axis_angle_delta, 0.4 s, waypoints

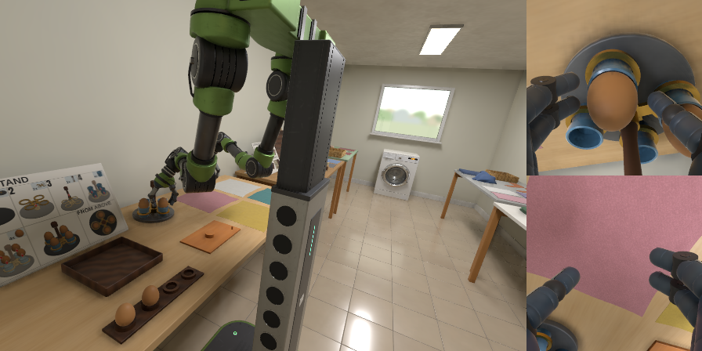R 554 -357 958, 0 0 -100, -86 -51 0, 61, tips 0 -39 145, 12 39 147, -12 38 146. L 544 -19 901, 13 -5 -99, 34 94 0, 60, tips 0 39 145, 12 -38 146, -12 -38 146. Base. Camera -336 763 1381, 42 -87 -26, -88 -46 11

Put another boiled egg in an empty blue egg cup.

right position: 0.1 0.1 0.0; rotation: -0.04 -0.10 0.99 0.2; gripper: 6.1; thumb: 0.0 0.0 0.0; index: 0.0 0.0 0.0; middle: 0.0 0.0 0.0
left position: -0.9 0.2 1.9; gripper: 6.0; thumb: 0.0 0.0 0.0; index: 0.0 0.0 0.0; middle: 0.0 0.0 0.0
base: -0.1 0.0 0.0
